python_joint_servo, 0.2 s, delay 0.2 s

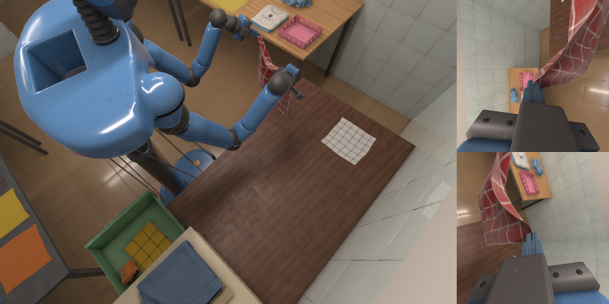R joints 4 25 121 32 -94 -90, 628 -141 438, 70 47 -54, 61 0 79, 2. L joints -6 25 126 3 -98 -86, 627 147 440, 78 -14 -61, -62 0 -79, 2. Torso joints 746. Base. Camera 80 -686 1232, 14 41 -90, 87 -49 -8
right.servo_j([0.076, 0.429, 2.119, 0.550, -1.644, -1.577])
right.gripper.move(0.002)
left.servo_j([-0.103, 0.438, 2.191, 0.057, -1.716, -1.498])
left.gripper.move(0.002)
torso.move(0.746)
base.move(0.000, 0.000, 0.000)

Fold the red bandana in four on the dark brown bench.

right.servo_j([0.081, 0.429, 2.113, 0.554, -1.642, -1.583])
right.gripper.move(0.000)
left.servo_j([-0.108, 0.436, 2.190, 0.053, -1.712, -1.494])
left.gripper.move(0.000)
